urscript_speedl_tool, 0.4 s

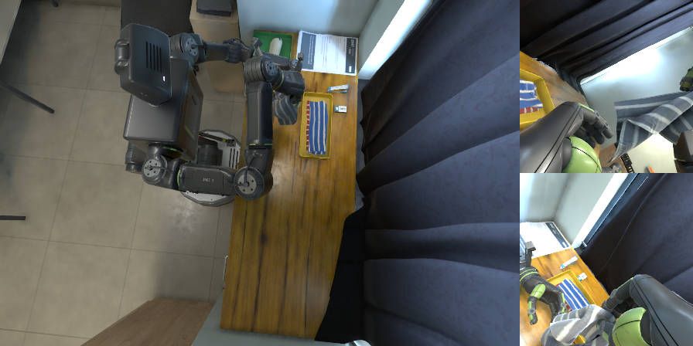R 93 802 435, 0 100 -1, 96 0 28, 0, tips 16 45 122, 21 58 126, 4 56 125, -13 51 122, -28 54 110. L 95 1000 499, -69 -27 -67, -69 1 72, 34, tips 15 -22 124, 21 -71 125, 4 -72 125, -13 -72 122, -28 -74 109. Base. Camera 1922, 0 98 20, 100 0 0

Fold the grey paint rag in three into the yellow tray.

speedl(in_tool([0.000, 0.000, 0.000, 0.00, 0.00, 0.00]), a=5) # right
rq_move(255) # right
set_thumb([0.000, 0.000, 0.000]) # right
set_index([0.000, 0.000, 0.000]) # right
set_middle([0.000, 0.000, 0.000]) # right
set_ring([0.000, 0.000, 0.000]) # right
set_little([0.000, 0.000, 0.000]) # right
speedl(in_tool([-0.002, 0.000, 0.072, 0.00, 0.00, 0.00]), a=5) # left
rq_move(164) # left
set_thumb([0.000, 0.000, 0.000]) # left
set_index([0.000, 0.000, 0.000]) # left
set_middle([0.000, 0.000, 0.000]) # left
set_ring([0.000, 0.000, 0.000]) # left
set_little([0.000, 0.000, 0.000]) # left
set_base([0.000, 0.000, 0.000])
